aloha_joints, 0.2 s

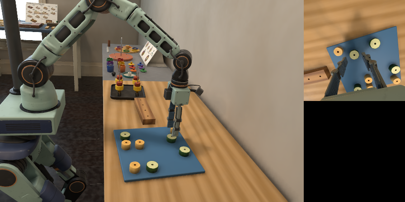R joints 3 36 -14 90 10 55 -23, 556 -126 78, 0 -1 -100, 5 -100 1, 56. Torso joints 345. Base. Camera 278 -940 578, 20 89 -42, 98 -17 9
[0.055, 0.631, -0.251, 1.574, 0.173, 0.960, -0.410, 0.41, 0.345, 0.000, 0.000, 0.000]

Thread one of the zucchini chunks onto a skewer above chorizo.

[0.057, 0.657, -0.246, 1.581, 0.177, 0.926, -0.411, 0.41, 0.345, 0.000, 0.000, 0.000]
